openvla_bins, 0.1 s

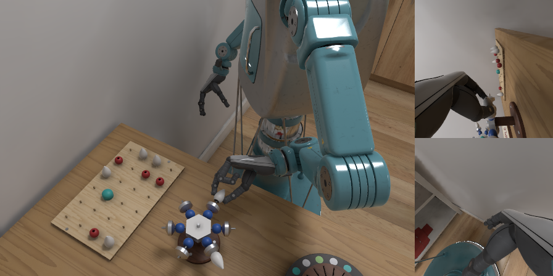R 27 -115 1502, 24 97 -5, -81 23 54, 96, tips 15 -12 123, 21 106 124, 4 106 125. L 33 133 905, -59 80 -11, 81 59 -6, 8, tips 16 -31 124, 16 -63 125, 6 -45 63. Base. Camera 1598, 0 -67 -74

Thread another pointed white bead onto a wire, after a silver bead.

128 128 128 128 128 128 255 128 128 128 128 128 128 128 128 128 127 129 127 128 128 128 0 128 128 128 128 128 128 128 128 128 128 128 128
